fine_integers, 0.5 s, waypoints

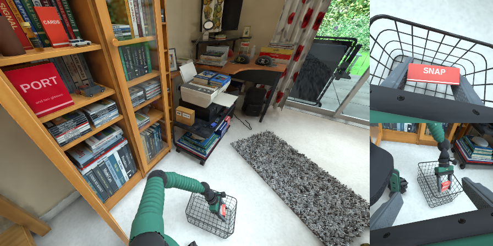R 376 -101 468, 5 86 -50, 88 20 42, 110. L 522 210 121, 31 -50 -81, -85 -52 1, 66. Base. Head 52 37. Camera 86 69 1142, 49 62 -61, 78 -62 0
37598,-10125,46761,-12566,-20128,-11958,11000,52154,20968,12050,23813,-13270,7731,6626,0,0,0,8996,6502

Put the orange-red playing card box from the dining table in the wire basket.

37597,-10123,46735,-12555,-20120,-11967,11000,52214,21166,4111,23865,-13337,7755,8826,-17,-5,4,8988,6512
